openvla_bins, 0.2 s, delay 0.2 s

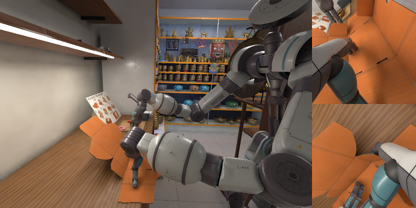R -138 151 909, -3 52 -85, -22 83 52, 119, tips 21 -44 130, 30 160 131, 6 162 131. L -101 328 718, -13 97 22, 11 23 -97, 119, tips 22 45 130, 30 -159 130, 6 -161 131. Base. Camera 1316, 3 -98 -22

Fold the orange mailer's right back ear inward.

133 138 104 126 139 135 255 128 128 128 128 128 128 128 128 128 128 128 128 128 128 128 255 128 128 128 128 128 128 128 129 128 128 128 128
